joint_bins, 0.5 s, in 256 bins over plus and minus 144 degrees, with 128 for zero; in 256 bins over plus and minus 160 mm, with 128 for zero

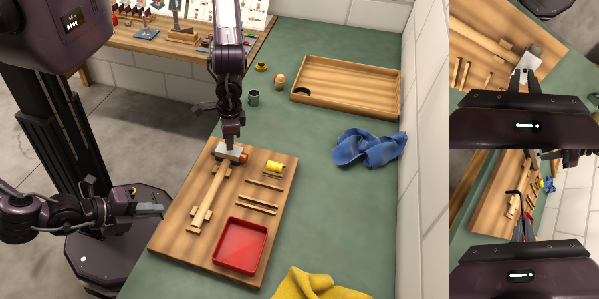R joints -30 20 23 111 -62 -4 103, 396 -229 142, 60 63 -49, 35 35 87, 4. L joints 89 17 -124 87 -56 0 -172, 463 83 97, 0 1 -100, -45 89 0, 16. Torso joints 817. Base. Camera 715 -612 825, -25 65 -71, 94 35 -1

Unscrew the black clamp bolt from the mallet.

128 128 128 128 128 128 128 1 129 127 126 128 130 129 128 37 128 128 128 128
